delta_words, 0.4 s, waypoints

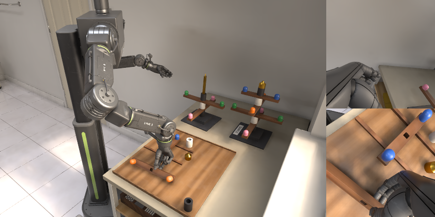R -28 705 738, -37 76 -54, 43 66 62, 14, tips 13 25 105, 19 51 105, 5 51 106, -8 35 47, -18 35 42. L 22 542 1414, 65 51 -57, -58 -15 -80, 81, tips 13 10 103, 18 -89 104, 3 -90 105, -11 -90 102, -24 -88 86. Base. Camera 742, 0 49 87, 100 1 0

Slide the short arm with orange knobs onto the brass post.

R right 2 up 9 away 3 tipaway 9 cw 2 tipright 3 open 31t500484500i500518500m500518500r500499506l500498504 L right 0 B500500500
